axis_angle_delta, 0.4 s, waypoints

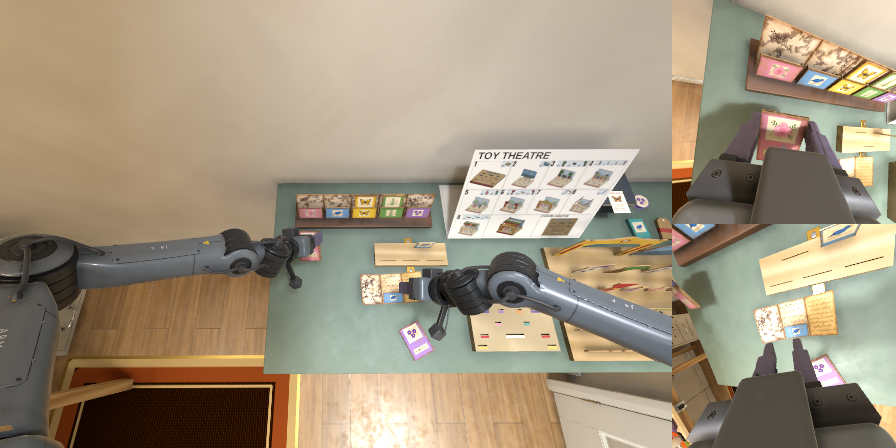R 333 -187 136, 17 31 -94, 0 -95 -31, 26. L 481 82 98, 49 -30 -82, -8 -95 30, 64. Base. Head 0 69. Camera 216 0 890, 36 0 -93, 0 -100 0

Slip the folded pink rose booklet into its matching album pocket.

right position: 0.0 0.0 0.0
left position: 8.6 -0.3 4.5; rotation: 0.58 -0.76 0.27 27.9; gripper: 6.0
base: 0.0 0.0 0.0
